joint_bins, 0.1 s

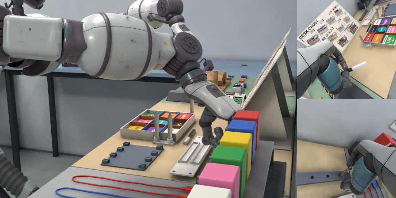R joints 143 42 -111 93 63 -75 87, 898 -249 62, 2 -1 -100, 86 -51 3, 9, tips 24 37 133, 26 79 135, 9 55 93. L joints -18 95 68 117 101 -65 -3, 630 400 156, -1 1 -100, -81 58 1, 0, tips 25 -45 134, 28 -69 136, 9 -55 81. Torso joints 293. Base. Camera 1042 -1148 406, -33 91 -23, 94 34 -2

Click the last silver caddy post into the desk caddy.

128 128 128 128 128 128 128 11 128 129 128 128 126 128 128 128 128 130 125 128 122 131 124 120 0 128 128 128 128 128 128 128 128 128 128 128 128 128
